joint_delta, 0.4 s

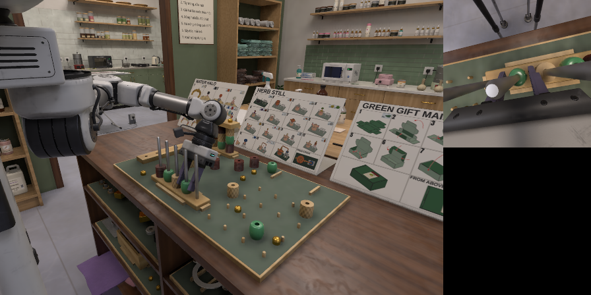R joints -62 94 97 126 63 95 115, 516 -10 62, -50 -1 -87, -1 100 0, 43. Torso joints 603. Base. Camera 137 -560 431, 64 68 -36, 73 -69 1

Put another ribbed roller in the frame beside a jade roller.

R499500500501501501500507 B500500500
